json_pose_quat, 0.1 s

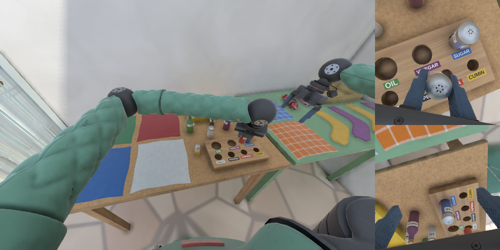R 522 -638 213, 2 29 -96, -100 5 0, 110. L 480 -372 151, 31 -21 -93, -56 -83 0, 29. Base. Head -12 42. Camera 141 -27 590, 72 -15 -68, -21 -98 -1
{"right": {"position": [0.522, -0.638, 0.213], "rotation": [0.108, -0.680, 0.718, 0.102], "gripper": 0.110}, "left": {"position": [0.480, -0.372, 0.151], "rotation": [0.054, 0.938, -0.290, 0.183], "gripper": 0.029}, "base": [0.000, 0.000, 0.000], "head": [-0.210, 0.734]}

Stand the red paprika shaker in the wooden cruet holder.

{"left": {"position": [0.466, -0.397, 0.128], "rotation": [0.059, 0.936, -0.294, 0.184], "gripper": 0.023}}
